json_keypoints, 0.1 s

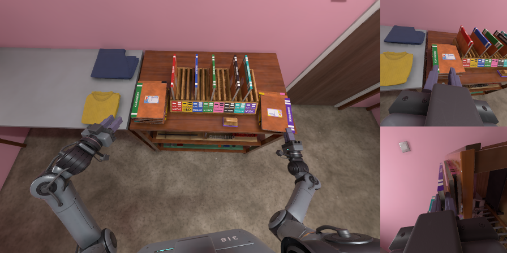R 398 -596 43, 99 -14 -1, -1 0 -100, 12. L 495 273 255, 83 -34 -44, -37 -93 0, 28. Base. Camera 215 -8 789, 36 -5 -93, -14 -99 0
{"right": {"points": [279.1, -579.0, 44.2, 398.0, -596.2, 58.4, 397.6, -596.3, 26.7]}, "left": {"points": [394.8, 313.6, 307.7, 486.0, 251.0, 255.3, 503.8, 295.4, 255.1]}, "base": [0.0, 0.0, 0.000]}

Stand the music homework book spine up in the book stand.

{"right": {"points": [294.3, -579.5, 80.8, 413.7, -593.3, 88.6, 413.1, -595.0, 68.7]}, "left": {"points": [395.1, 313.3, 307.7, 486.3, 250.7, 255.4, 504.1, 295.0, 255.1]}, "base": [0.0, 0.2, 0.000]}
